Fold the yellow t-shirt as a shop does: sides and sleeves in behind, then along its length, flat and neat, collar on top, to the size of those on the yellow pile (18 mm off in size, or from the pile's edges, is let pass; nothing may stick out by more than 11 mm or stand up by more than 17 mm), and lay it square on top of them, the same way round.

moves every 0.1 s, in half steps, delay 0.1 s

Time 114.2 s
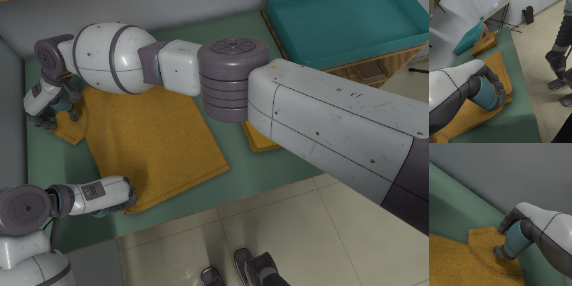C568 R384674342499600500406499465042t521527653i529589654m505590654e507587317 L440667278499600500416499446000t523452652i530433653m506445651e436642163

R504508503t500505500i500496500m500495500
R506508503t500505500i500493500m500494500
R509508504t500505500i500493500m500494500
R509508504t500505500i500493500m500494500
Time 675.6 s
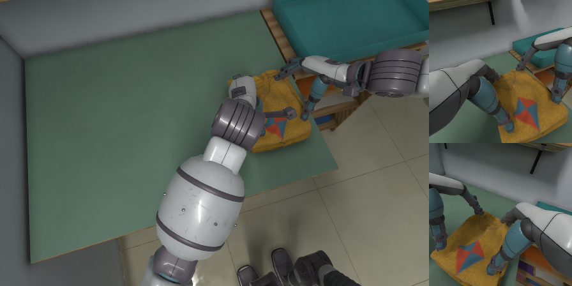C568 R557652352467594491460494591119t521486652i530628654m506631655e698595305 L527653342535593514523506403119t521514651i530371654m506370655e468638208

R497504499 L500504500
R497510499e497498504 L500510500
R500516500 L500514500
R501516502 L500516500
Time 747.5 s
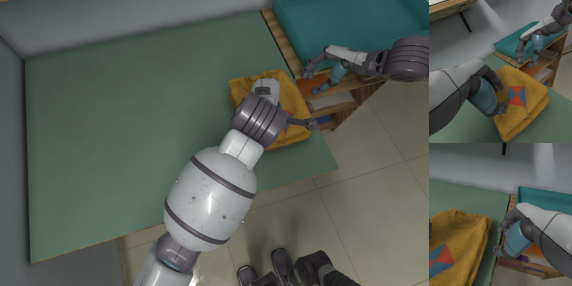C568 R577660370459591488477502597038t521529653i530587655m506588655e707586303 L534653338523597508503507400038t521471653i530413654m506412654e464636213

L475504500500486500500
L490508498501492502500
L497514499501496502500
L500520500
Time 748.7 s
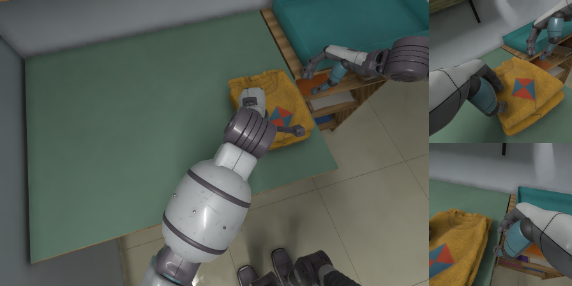C568 R577660370459591488477502597038t521529653i530587655m506588655e707586303 L529661337522597510510508401030t522466652i530416654m506414654e465637208

Lt499500500
Lt499502501i500499501
Lt499503501
L500500500
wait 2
L500484500
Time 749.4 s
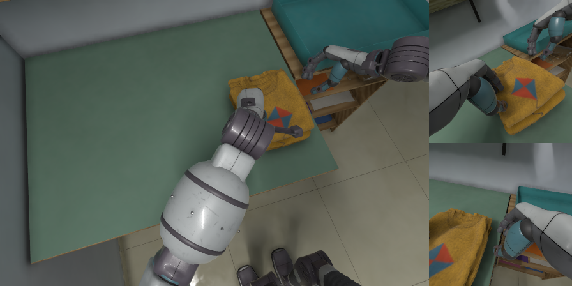C568 R577660370459591488477502597038t521529653i530587655m506588655e707586303 L529661337522597510510508401032t521467653i530416654m506414654e465637207

L498466501
L497460504t500501500
L498466505t500503500i500498500m500499500
L495480512t500504500i500497500
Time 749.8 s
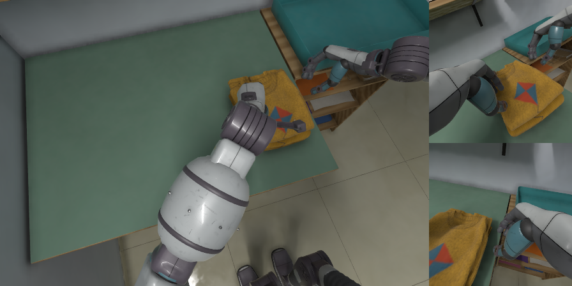C568 R577660370459591488477502597038t521529653i530587655m506588655e707586303 L529655338522597510510508401032t521468653i530416654m506414654e464636209

L493494522
L490500537500502500500
L485500549
L482500555
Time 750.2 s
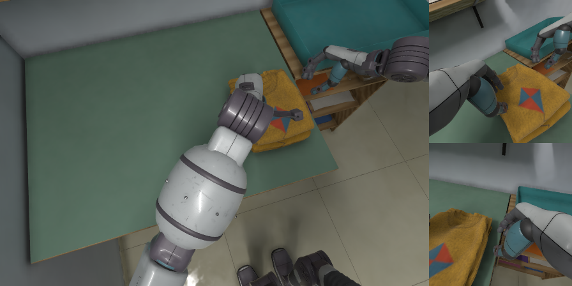C568 R577660370459591488477502597038t521529653i530587655m506588655e707586303 L526653345522597509509508401038t521472653i530413654m506413654e464635216

L483500557
L485500553500502500500e497488545
L488500545
L491506525
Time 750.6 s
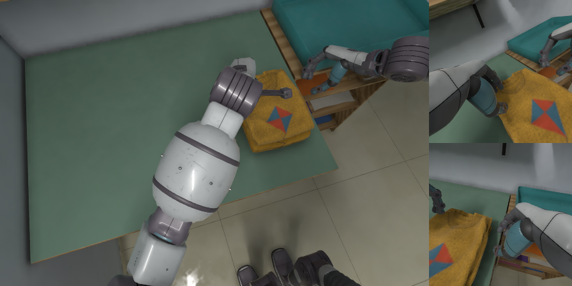C568 R577660370459591488477502597038t521529653i530587655m506588655e707586303 L523653357522597509508507401038t521472653i530413654m506413654e464633226

L497512506
L497518499
L496522497
L497524499
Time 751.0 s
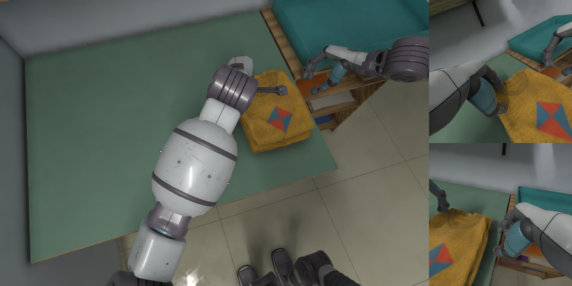C568 R577660370459591488477502597038t521529653i530587655m506588655e707586303 L522656358522597509508507401038t521472653i530413654m506413654e464633226

L497522499
L499518498
L499516498
hold
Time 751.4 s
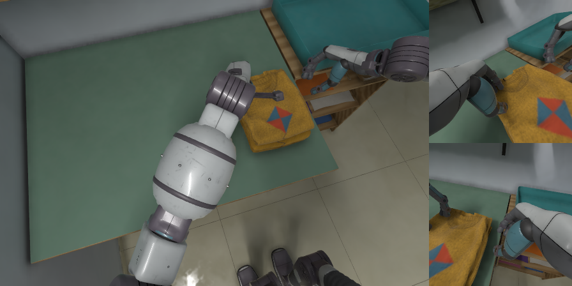C568 R577660370459591488477502597038t521529653i530587655m506588655e707586303 L522661357522597509508507401038t521472653i530413654m506413654e465634224

hold
hold
hold
L499484498
L499466498
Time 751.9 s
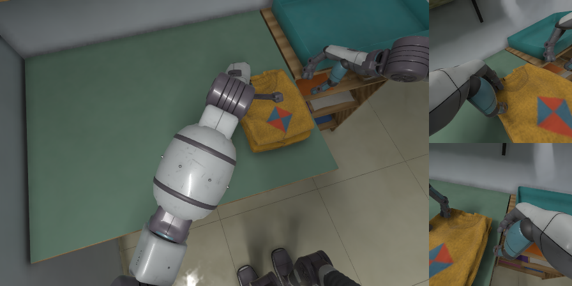C568 R577660370459591488477502597038t521529653i530587655m506588655e707586303 L522661357522597509508507401038t521472653i530413654m506413654e465634224

L496462497500498500500
L494472494499496498500
L492484493498490492500
L488494490498482488500
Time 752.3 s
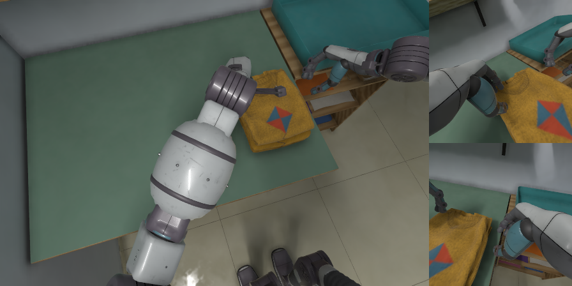C568 R577660370459591488477502597038t521529653i530587655m506588655e707586303 L521655356523597509510507401038t521472653i530413654m506413654e464633224

L484500488498478488500
L481502485498478488500
L478502484497478486500
L475502484497478486500
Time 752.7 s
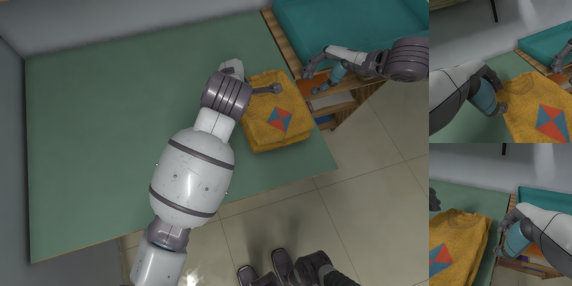C568 R577660370459591488477502597038t521529653i530587655m506588655e707586303 L518654354530595512525504403038t521472653i530413654m506413654e466636219

L477502483496478488500
L480504484496480488500
L483514484498488492500e502504474
L484524486500494496500e495500473
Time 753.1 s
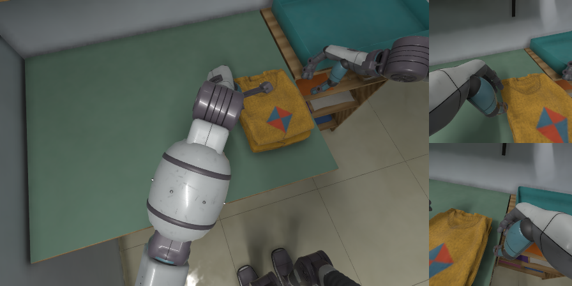C568 R577660370459591488477502597038t521529653i530587655m506588655e707586303 L513654350539591515542498409038t521472653i530413654m506413654e469639211

L485530490
L488534490
L494522494
L499508498
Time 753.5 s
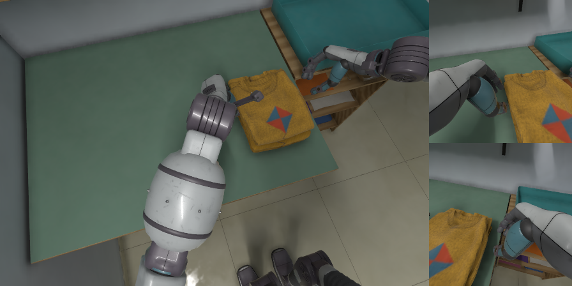C568 R577660370459591488477502597038t521529653i530587655m506588655e707586303 L510661347539591516543497410038t521472653i530413654m506413654e468639207

hold
hold
R501492493t501502500i500497500m500498500 L503490494t500499500i500501500m500501500
R503480485t501506500i500494500m500495500 L507480487t500495500i500504500m500504500
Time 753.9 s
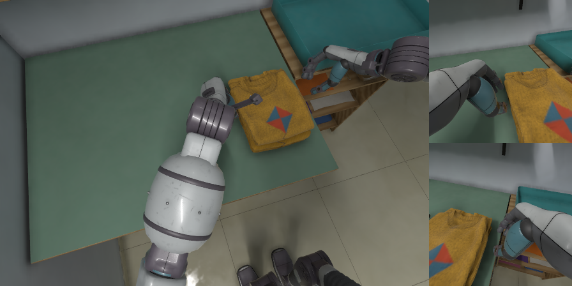C568 R577660370459591488477503597038t521529653i530587655m506588655e707586303 L510661347539591516543497410038t521472653i530413654m506413654e469639207

R505474479i500494500m500495500 L508474482
R504474478t500501500i500498500m500499500 L513474477i500504500m500504500
R502480474502498499500t500505499i500496499m500498499 L516480475502502504500t500497500i500503500
R500486470505496497500t500501500i500499500m500498500 L521488475503504505500t500496499i500503499m500501500
